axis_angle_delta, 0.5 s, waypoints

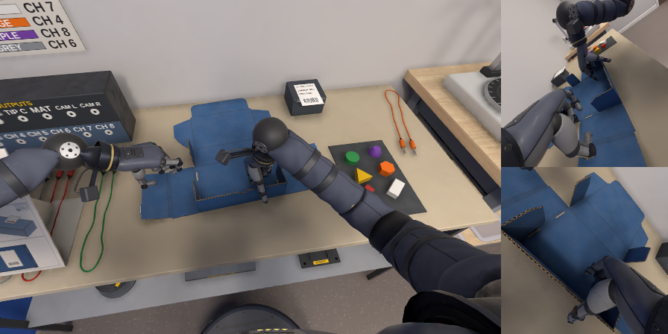R 463 -84 37, -40 -9 -91, 89 20 -41, 56, tips 15 -3 126, 15 93 127, 7 43 71, -10 41 64, -21 39 57. L 498 152 87, 6 -20 -98, -27 94 -21, 27, tips 16 -17 107, 16 -76 107, 6 -43 74, -10 -40 66, -21 -39 59. Camera 121 -11 617, 58 -9 -81, -15 -99 0

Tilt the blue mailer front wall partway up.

right position: -0.1 -0.1 -0.5; rotation: -0.32 0.95 0.00 0.9; gripper: 5.2; thumb: 0.0 0.2 0.1; index: 0.0 0.3 0.0; middle: 0.0 0.0 -0.6; ring: 0.0 0.0 -0.5; little: 0.0 0.1 -0.4
left position: -2.7 7.0 -3.8; rotation: -0.37 -0.07 0.93 10.6; gripper: 2.9; thumb: 0.0 0.1 -0.1; index: 0.0 -0.2 0.0; middle: 0.0 0.0 0.1; ring: 0.0 0.0 0.1; little: -0.1 0.0 0.0
